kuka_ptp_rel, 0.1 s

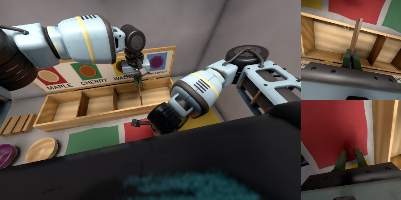R joints 104 23 -105 138 -116 88 28, 289 -74 96, 21 0 -98, 98 0 21, 30. L joints 120 4 -105 76 106 -80 69, 498 -26 185, -4 0 -100, 0 100 0, 5. Torso joints 466. Base. Head -11 55. Camera 145 -15 552, 56 -11 -82, -20 -98 0

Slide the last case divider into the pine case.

R: PTP_REL {A1 0.00, A2 0.08, A3 -0.02, A4 0.07, A5 -0.04, A6 -0.02, A7 0.00}
L: PTP_REL {A1 -0.37, A2 -0.86, A3 0.02, A4 -1.35, A5 -0.08, A6 -0.10, A7 -0.42}
L: GRIP(0.3)
